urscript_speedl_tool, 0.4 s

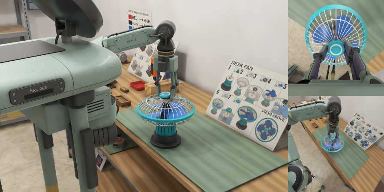R 77 473 1220, 0 100 0, 91 0 -41, 49. Base. Camera 704, -1 37 93, 100 2 0

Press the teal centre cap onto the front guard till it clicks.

speedl(in_tool([0.001, 0.001, 0.033, 0.00, 0.00, 0.00]), a=5)
rq_move(174)
set_base([0.000, 0.000, 0.000])
